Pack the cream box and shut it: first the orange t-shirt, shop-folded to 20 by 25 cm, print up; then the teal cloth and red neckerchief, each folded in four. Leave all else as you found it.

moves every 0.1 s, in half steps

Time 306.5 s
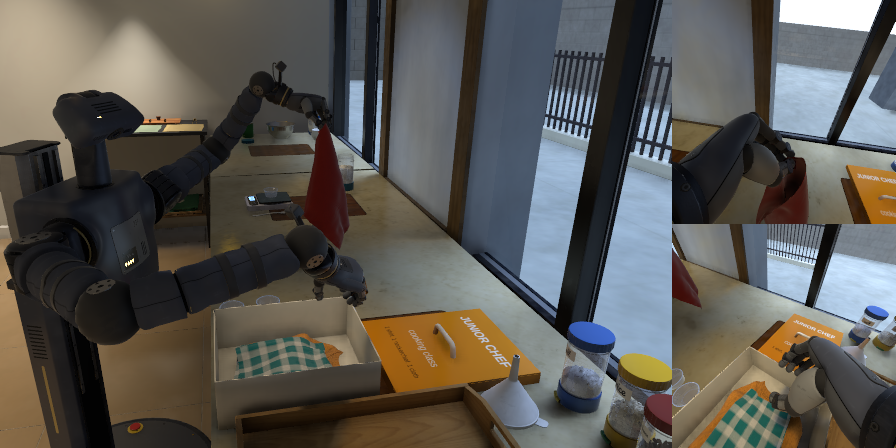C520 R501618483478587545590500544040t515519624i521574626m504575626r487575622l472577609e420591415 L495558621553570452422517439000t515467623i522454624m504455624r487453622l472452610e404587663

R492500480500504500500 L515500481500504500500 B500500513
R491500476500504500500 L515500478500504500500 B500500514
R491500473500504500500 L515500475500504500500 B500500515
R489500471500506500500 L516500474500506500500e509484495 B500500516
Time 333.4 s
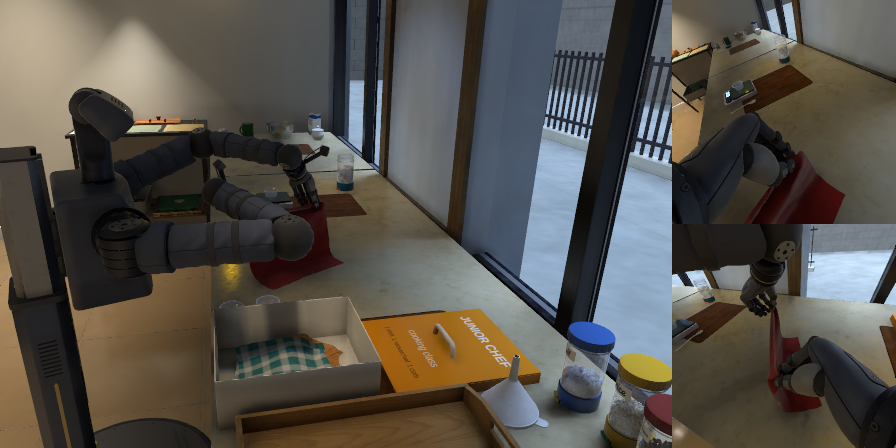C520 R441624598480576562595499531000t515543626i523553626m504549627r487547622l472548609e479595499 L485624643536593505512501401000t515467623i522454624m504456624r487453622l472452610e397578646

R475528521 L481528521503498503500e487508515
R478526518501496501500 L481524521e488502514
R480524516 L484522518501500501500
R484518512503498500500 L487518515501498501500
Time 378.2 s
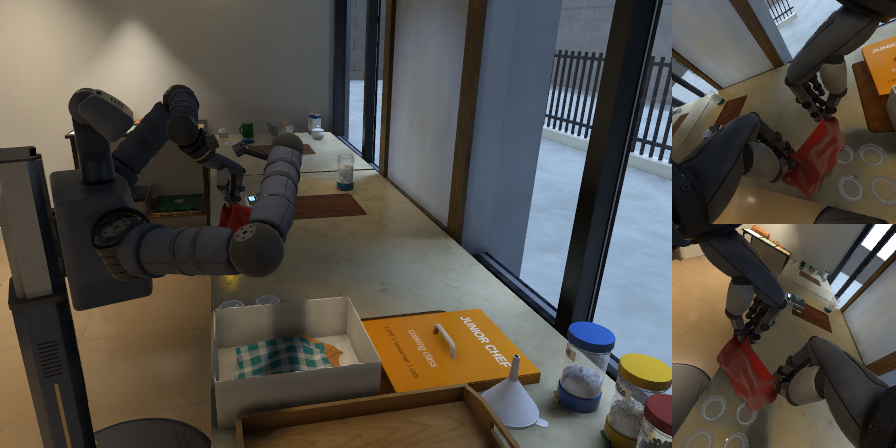C520 R458599554478597506490492599000t515537624i522550626m505549625r488547622l472549609e468583454 L437597563506600494427500432000t516465625i522451625m504451625r487453622l472451609e389543625

R501496501505500511500 L503472500504500510500e496488487
R500496500505500511500 L501472499504500510500e496486484
R499496499504500510500 L503474497505500511500e492482480
R499496499504500510500 L503476497504500510500e491482479
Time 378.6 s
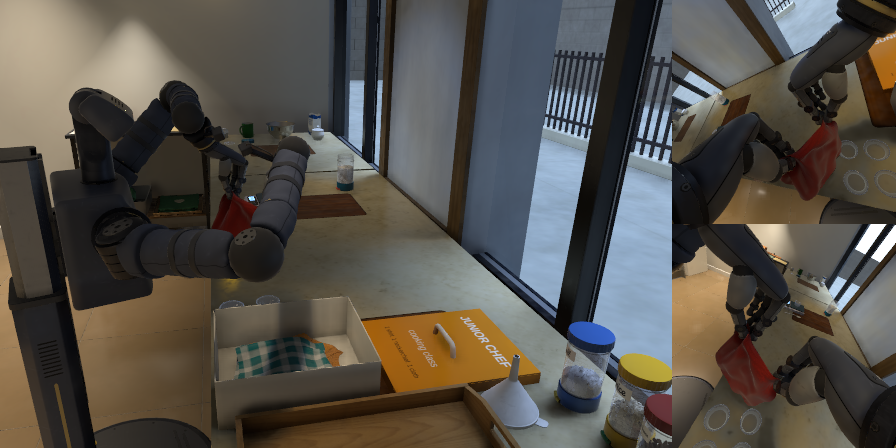C520 R458598554470595510491487599000t515537624i522550626m505549625r488547622l472549609e468585453 L437591563498600497427496432000t516465625i522451625m504451625r487453622l472451609e388540621

R500496500504500510500 L504478499504500510500e489484483
R499498501503500509500 L503482500e489484483
R499500501501500504500 L503488500501500504500e489486486
L500492500
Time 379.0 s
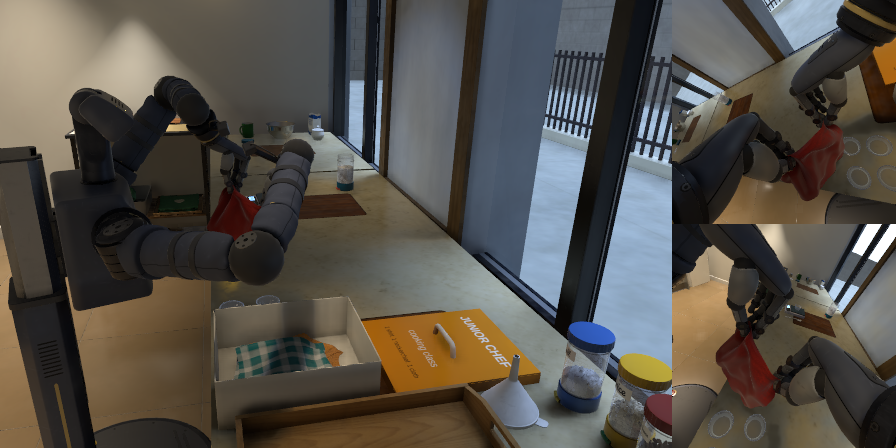C520 R457597555464593512492484598000t515537624i522550625m505549625r488547622l472549609e468586453 L438587563493600499427494432000t516465625i522451625m504451625r487453622l472451609e386536618

hold
R500500500
hold
hold
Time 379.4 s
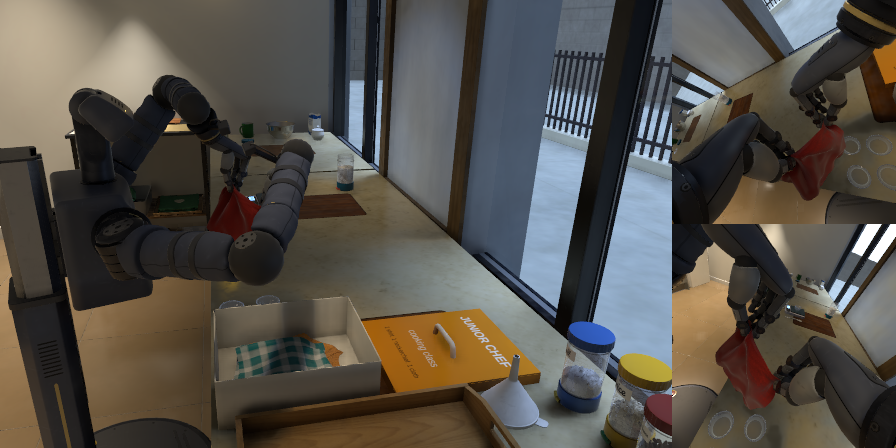C520 R457597555464593512492484598000t515537624i522550625m505549625r488547622l472549609e468586452 L438587563492600499427494432000t516465625i522450625m504451625r487453622l472451609e385536618

hold
hold
hold
R500502500501500501500 L501498501501500501500
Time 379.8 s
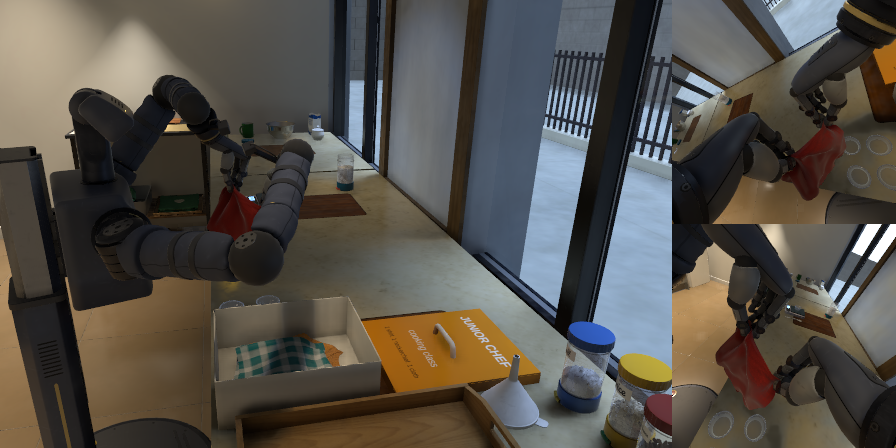C520 R457597555464593512492484598000t515537624i522550625m505549625r488547622l472549609e468586453 L438587563492600499427494432000t516465625i522450625m504451625r487453622l472451609e385536618

R497504500501500504500 L503496500503500503500
R497506500503498506500 L504494499503500506500
R497506500503498506500 L506492497503500506500
R497506503503500506500 L506492497503500506500e500494486
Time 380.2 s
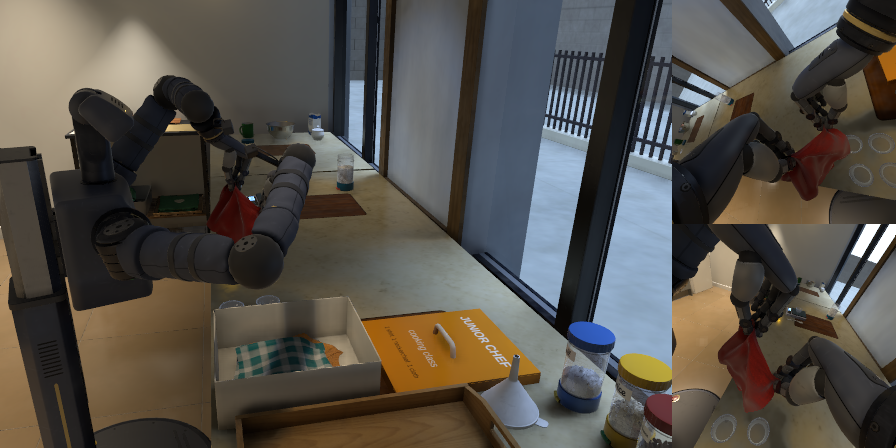C520 R457598555461591513492483598000t515537624i522550625m505549625r488547622l472549609e468587452 L439586562489599501427493432000t516465625i522451625m504451625r487453622l472451609e387536616

R497508503503500506500 L504492499503500506500e493490484
R496508501 L503494500e492488486
R497504500503500503500 L504496499501500501500e492490488
L501496499e495492491
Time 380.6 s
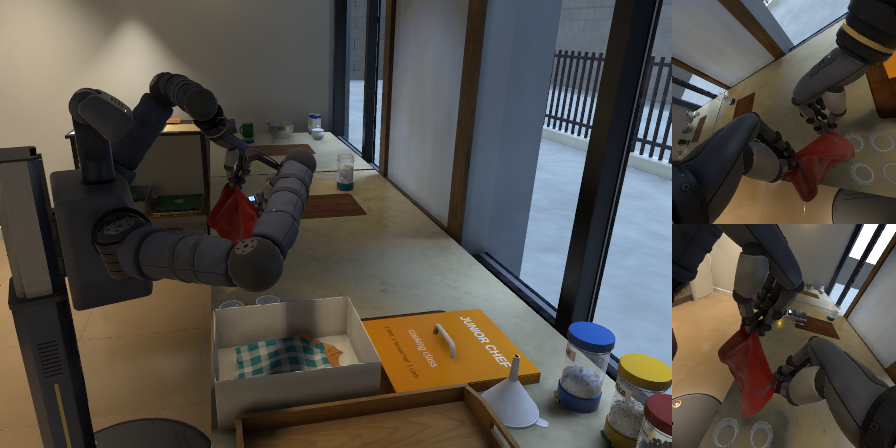C520 R456599555458590514493481598000t516537624i522550625m505549625r488547622l472549609e468588451 L440585562486599502427492432000t516465625i522451625m504451625r487453622l472451609e385534613

Le497498497
hold
hold
hold
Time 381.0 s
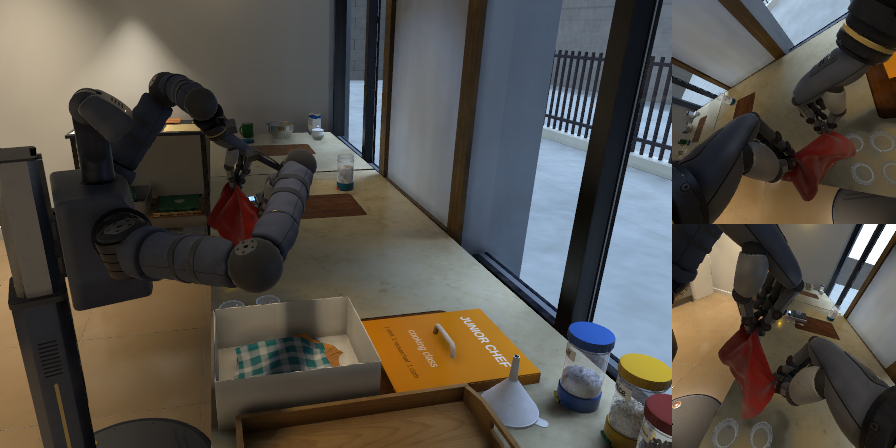C520 R456599555458589515493480598000t516537624i522550625m505549625r488547622l472549609e468589451 L440585562486599503427492432000t516465625i522451625m504451625r487453622l472451609e385534612

hold
hold
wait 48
B500500497
B500500489
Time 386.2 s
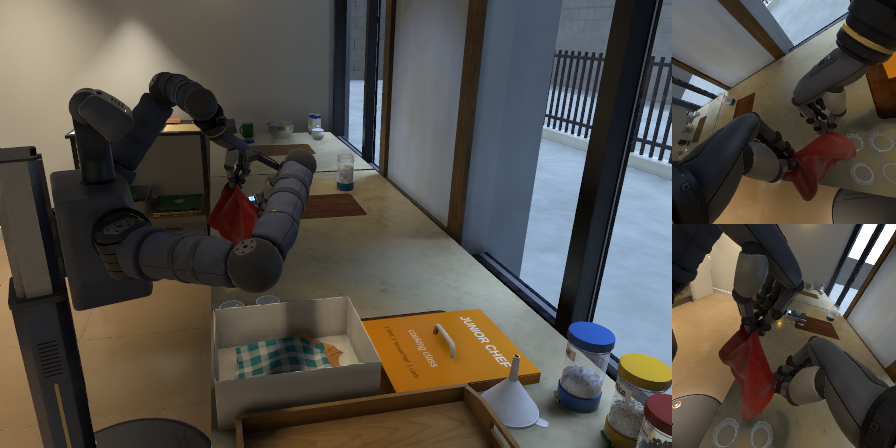C520 R456599555458589515493480598000t516537624i522550625m505549625r488547622l472549609e467589451 L440585562486599503427492432000t516465625i522450625m504451625r487453622l472451609e385534612

B500500478
R500502497 B500500467
B500500458
R500500497 L500498497 B500500450
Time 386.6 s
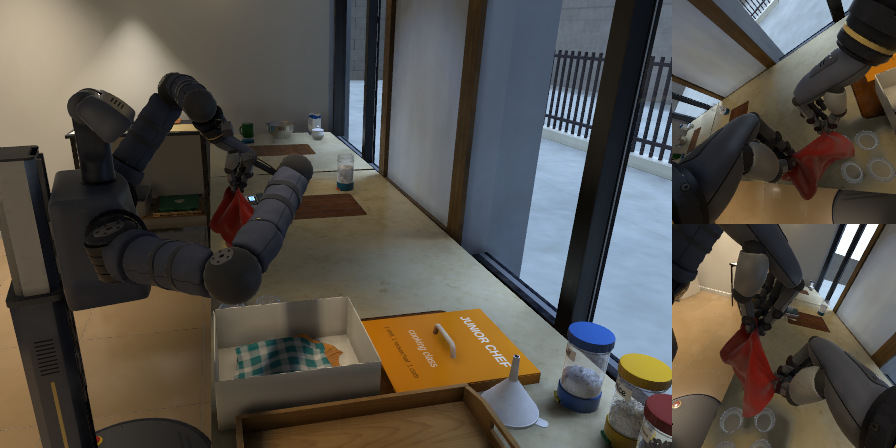C520 R458600544460589519503480598000t516537624i522550625m505549625r488547622l472549609e460589441 L443585552487599504420492440000t516465625i522450625m504451625r487453622l472451609e392534609

B500500442
B500500434
R500500497 L499500499500502500500 B500500429
B500500424
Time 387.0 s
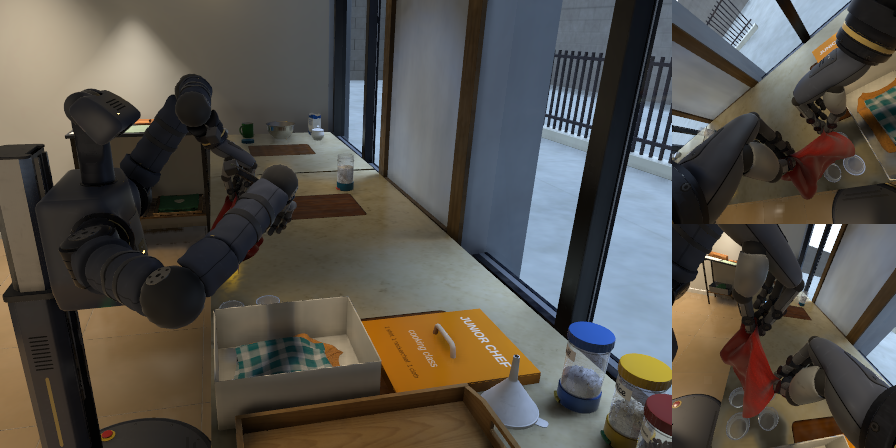C520 R458599522464589527523480595000t516537624i522549625m505549625r488547622l472549609e441589423 L445585534488599507410492458000t516465625i522450625m504451625r487453622l472451609e406534600

B500500421
B500500419
B500500418
B500500418
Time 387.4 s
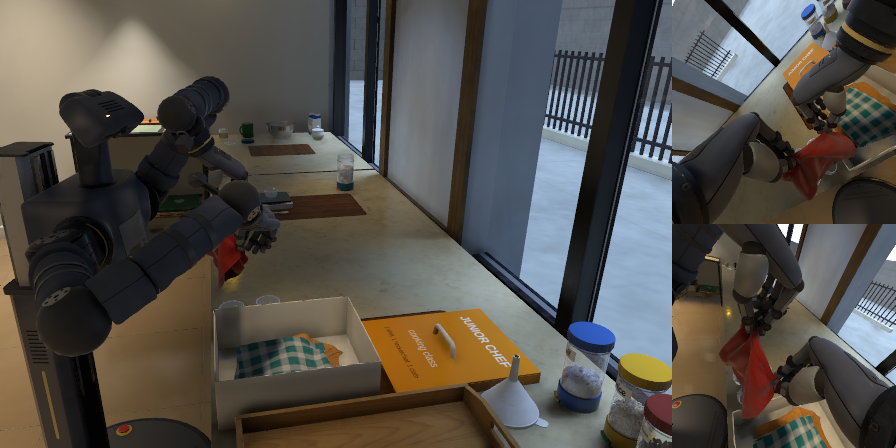C520 R453599498472589535545480587000t516537624i522549625m505549625r488547622l472549609e412589405 L443585512490599509402492481000t516465625i522450625m504451625r487453622l472451609e421534586

B500500421
B500500424
B500500429
B500500434
